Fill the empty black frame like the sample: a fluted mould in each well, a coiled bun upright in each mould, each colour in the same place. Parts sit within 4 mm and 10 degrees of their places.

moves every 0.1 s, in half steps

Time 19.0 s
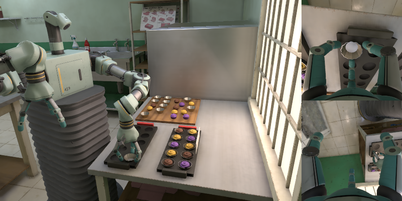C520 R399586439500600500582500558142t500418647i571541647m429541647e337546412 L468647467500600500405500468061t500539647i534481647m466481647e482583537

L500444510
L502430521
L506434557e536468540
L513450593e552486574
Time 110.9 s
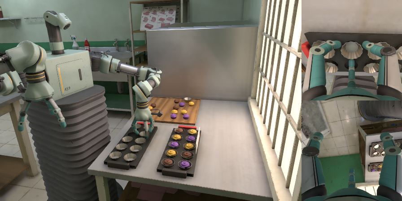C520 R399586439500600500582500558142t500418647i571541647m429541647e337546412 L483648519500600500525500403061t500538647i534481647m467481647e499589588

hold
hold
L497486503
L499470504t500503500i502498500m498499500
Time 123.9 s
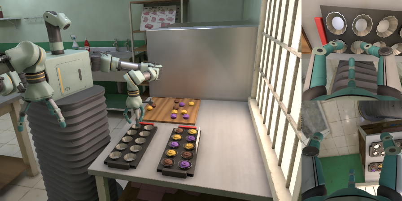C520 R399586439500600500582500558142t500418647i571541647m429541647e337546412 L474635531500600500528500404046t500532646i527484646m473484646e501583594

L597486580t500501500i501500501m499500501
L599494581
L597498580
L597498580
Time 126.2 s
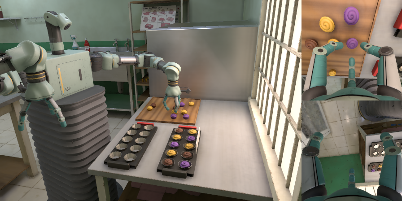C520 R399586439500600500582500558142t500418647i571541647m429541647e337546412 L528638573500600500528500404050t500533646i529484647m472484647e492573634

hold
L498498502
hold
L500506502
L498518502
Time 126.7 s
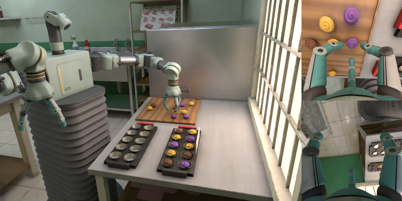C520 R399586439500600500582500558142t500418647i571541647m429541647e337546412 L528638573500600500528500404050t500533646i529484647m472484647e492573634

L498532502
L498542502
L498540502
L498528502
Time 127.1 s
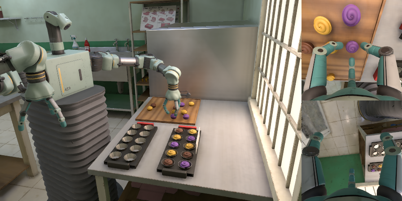C520 R399586439500600500582500558142t500418647i571541647m429541647e337546412 L527645573500600500528500404050t500533646i529484647m472484647e492576633

L498514502
hold
hold
hold
Lt500492500i492504500m507504500
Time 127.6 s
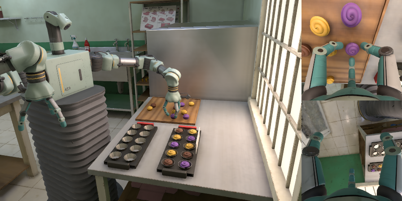C520 R399586439500600500582500558142t500418647i571541647m429541647e337546412 L527647573500600500528500404050t500533646i529484647m472484647e492577633

Lt500489500i490505500m510505500
Lt500497500i498501499m502501499
Lt500496499i494504498m507504498
Li494504498
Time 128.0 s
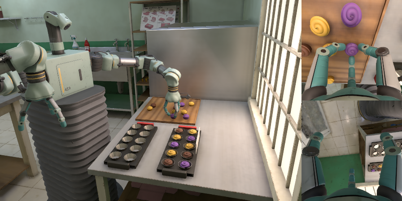C520 R399586439500600500582500558142t500418647i571541647m429541647e337546412 L527647573500600500528500404036t500526646i522487646m478487646e492577633

Lt500496499
Li495502498
L498498500
hold
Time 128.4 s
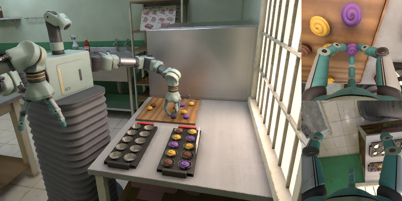C520 R399586439500600500582500558142t500418647i571541647m429541647e337546412 L527647573500600500528500404032t500525646i521488646m479488646e492577633

Lm505502498
hold
hold
L498484502
L498468500
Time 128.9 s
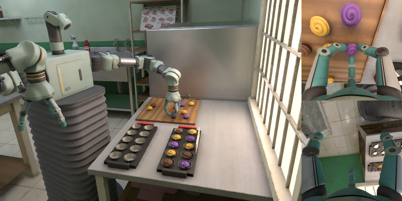C520 R399586439500600500582500558142t500418647i571541647m429541647e337546412 L527646573500600500528500404032t500525646i520488646m480488646e492577633

L493444492
L487432477
L467438446
L449456413
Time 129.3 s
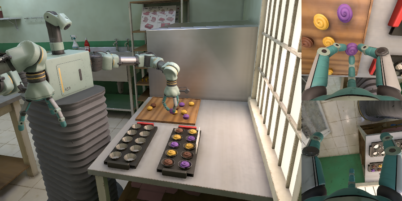C520 R399586439500600500582500558142t500418647i571541647m429541647e337546412 L524636568500600500528500404032t500525646i520488646m480488646e493573632

L436476390
L433488381
L431496381
L431498383i497503499
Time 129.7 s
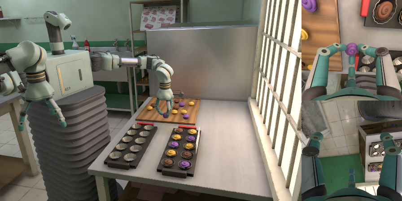C520 R399586439500600500582500558142t500418647i571541647m429541647e337546412 L513634547500600500528500404031t500525646i520488646m480488646e498574618

L431498385m504503499
L432498385
L431498385i496502499
L433498383e503520380
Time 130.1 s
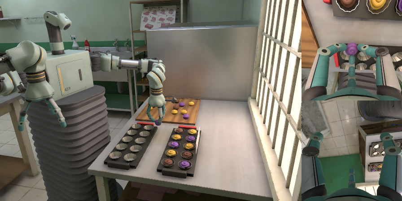C520 R399586439500600500582500558142t500418647i571541647m429541647e337546412 L500634526500600500528500404031t500525646i521489646m480489646e502577599

L433498383
L433498383
L432498385
L432496385
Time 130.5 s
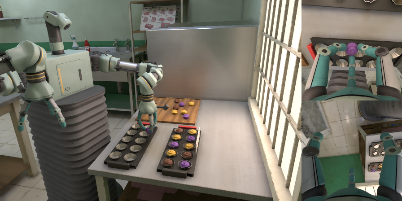C520 R399586439500600500582500558142t500418647i571541647m429541647e337546412 L489634504500600500528501404031t500525646i520489646m480489646e500579577

L432498385
L432498385
L432498385e449506377
L434500388e442506381
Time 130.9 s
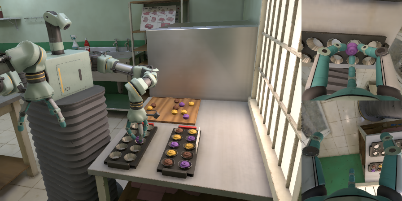C520 R399586439500600500582500558142t500418647i571541647m429541647e337546412 L477634483500600501528501404031t500525646i520489646m480489646e493579554

L441504402e441510395
L452510418
L467514446
L478516469
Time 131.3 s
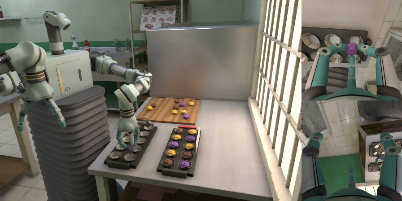C520 R399586439500600500582500558142t500418647i571541647m429541647e337546412 L469636469500600501528501404031t500525646i520489646m480489646e484580539

L490512488
hold
hold
hold
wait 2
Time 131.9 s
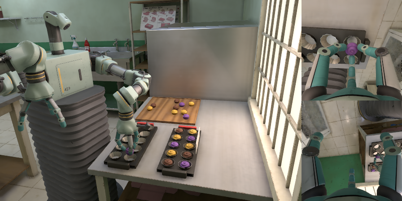C520 R399586439500600500582500558142t500418647i571541647m429541647e337546412 L468638468500600500528500404031t500525646i520489646m480489646e482581537

hold
L501496506
hold
hold
hold
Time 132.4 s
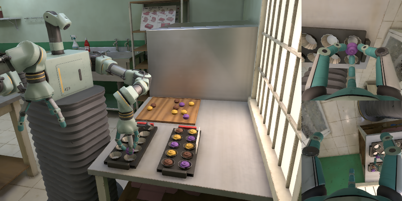C520 R399586439500600500582500558142t500418647i571541647m429541647e337546412 L468638468500600500528500404031t500525646i520489646m480489646e483581537

L499518504
L499536504
L499542504
L500528502t500498499i497501499m503502498
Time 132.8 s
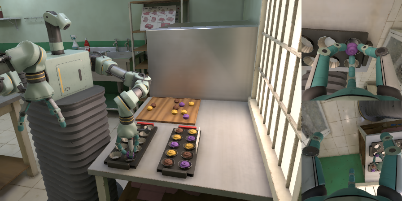C520 R399586439500600500582500558142t500418647i571541647m429541647e337546412 L468644468500600500528500404031t500525646i520489646m480489646e482585538

L500514502t500499500i499500500m501501500
Lt500501500i501500500m499500500
Lt500502500i502499500m498499500
Lt500504500i503498500m497498500
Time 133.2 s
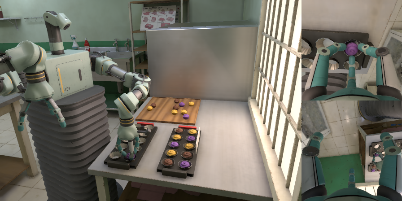C520 R399586439500600500582500558142t500418647i571541647m429541647e337546412 L468645468500600500528500404034t500527646i522488646m478488646e482586538

Li503498500m497498500
Lt500502500i503498500m496497500
hold
Li502498500
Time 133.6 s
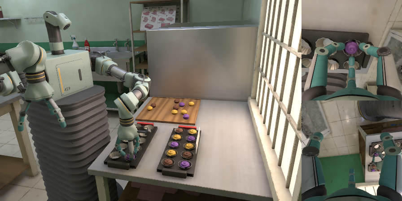C520 R399586439500600500582500558142t500418647i571541647m429541647e337546412 L468645468500600500528500404042t500529646i525486646m474485646e482586538

hold
Lt500501500
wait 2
L499484504
L499470506t500503500i503499500m497498500
L502450519
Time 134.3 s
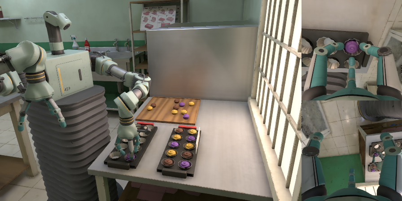C520 R399586439500600500582500558142t500418647i571541647m429541647e337546412 L468643468500600500528500404045t500531646i527485646m473485646e482585538

L506440540i502499500
L513448574
L518464606
L524484628
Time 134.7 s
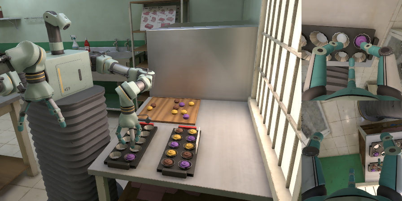C520 R399586439500600500582500558142t500418647i571541647m429541647e337546412 L470635479500600500528500404050t500533646i528484646m471483646e489580547

L525492634
L523496634
L523498634
L523498634
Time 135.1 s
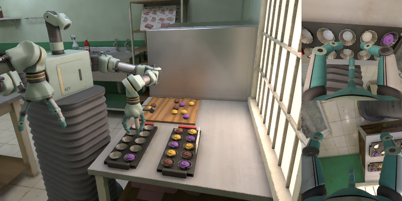C520 R399586439500600500582500558142t500418647i571541647m429541647e337546412 L474634502500600499528499404050t500533646i528484646m471483646e498580569

L523498634
L523498634
L525498634
L525498634e495498638
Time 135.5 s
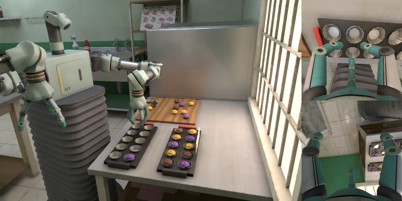C520 R399586439500600500582500558142t500418647i571541647m429541647e337546412 L479634526500600499528499404050t500533646i528484646m471483646e501579593

L525498632
L523498632
L523498632
L523498632
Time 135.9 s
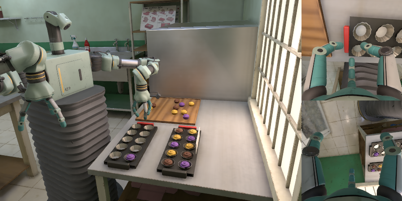C520 R399586439500600500582500558142t500418647i571541647m429541647e337546412 L483634550500600500528500404050t500533646i528484646m471483646e498578618

L523498634
L523498634
L523496632
L523498632
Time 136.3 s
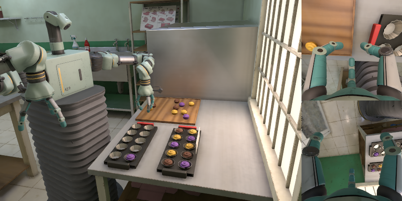C520 R399586439500600500582500558142t500418647i571541647m429541647e337546412 L487634573500600500528500404050t500533646i528484646m471483646e486572644

L523498632
L523498632
L523498632
L523498630
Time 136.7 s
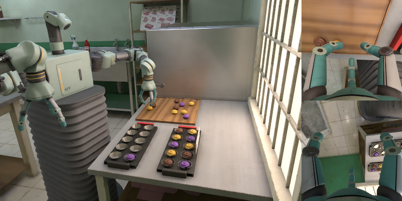C520 R399586439500600500582500558142t500418647i571541647m429541647e337546412 L492634597500600500528500404050t500533646i528484646m471483646e469565663

L524500628
L520504615
L516510596
L511516566
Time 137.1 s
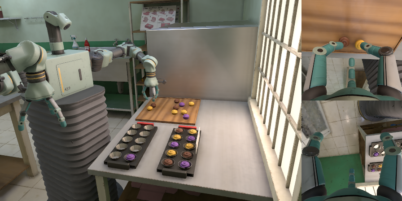C520 R399586439500600500582500558142t500418647i571541647m429541647e337546412 L496635618500600500528500404050t500533646i528484646m471483646e455558672

L506516540
L500512518
hold
hold
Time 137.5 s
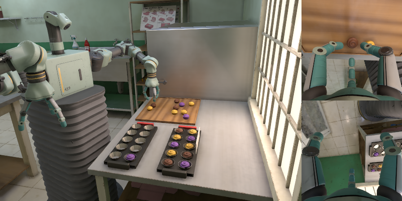C520 R399586439500600500582500558142t500418647i571541647m429541647e337546412 L497637623500600500528500404050t500533646i528484646m471483646e452556673

hold
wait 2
L498498498
L497498495
hold
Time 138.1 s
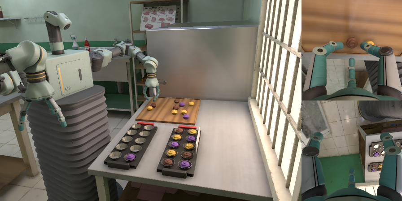C520 R399586439500600500582500558142t500418647i571541647m429541647e337546412 L497637623500600500528500404050t500533646i528484646m471483646e453557673

hold
hold
L498512502
L498526502
L498540502
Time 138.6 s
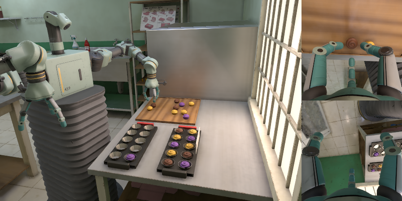C520 R399586439500600500582500558142t500418647i571541647m429541647e337546412 L497640622500600500528500404050t500533646i528484646m471483646e453557673

L498542500
L500534500
L500520500
L500508502
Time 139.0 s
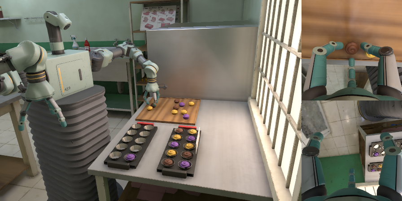C520 R399586439500600500582500558142t500418647i571541647m429541647e337546412 L497646622500600500528500404050t500533646i528484646m471483646e455558672

hold
hold
Lt500497500i497502500m503502500
Lt500489500i490505500m510506500
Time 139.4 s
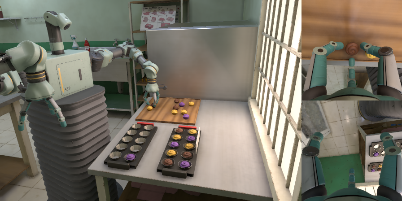C520 R399586439500600500582500558142t500418647i571541647m429541647e337546412 L497647623500600500528500404047t500531646i527485646m472484646e456558672

Lt500489500
Lt500497499i496502499m504502499
Lt500498499i495503498m504502498
Lt500496499i494504498m505503498
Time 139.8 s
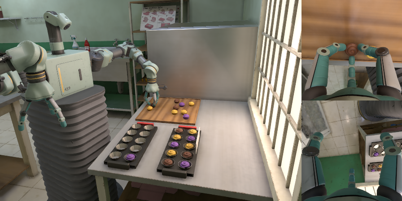C520 R399586439500600500582500558142t500418647i571541647m429541647e337546412 L497647623500600500528500404033t500525646i521488646m478488646e456558672

Lt500495499
hold
hold
L498484500
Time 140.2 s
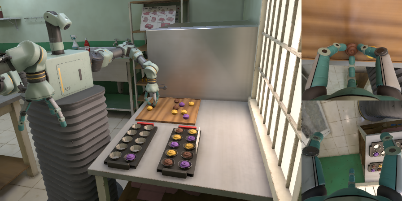C520 R399586439500600500582500558142t500418647i571541647m429541647e337546412 L497647623500600500528500404032t500524646i521488647m479488646e456558672

L497468497m505503499e493502505
L494446491i495503498
L491432476m505503498
L482438441
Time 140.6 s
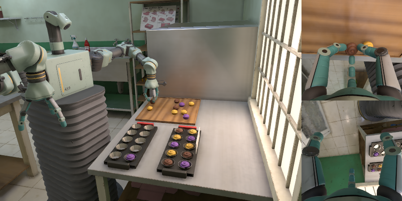C520 R399586439500600500582500558142t500418647i571541647m429541647e337546412 L496638620500600500528500404031t500524646i521488647m479488646e454558673

L471456404
L465478378500500500500
L462490371
L462496371m503502499
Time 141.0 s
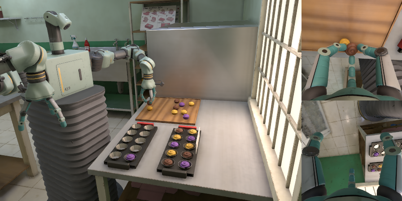C520 R399586439500600500582500558142t500418647i571541647m429541647e337546412 L490634599500600500528500404031t500524646i521488646m479489646e465562666

L460498371t500497499i496502498m503501499
L460498371
L460498371i497502499e599544382
L460498371m503502499
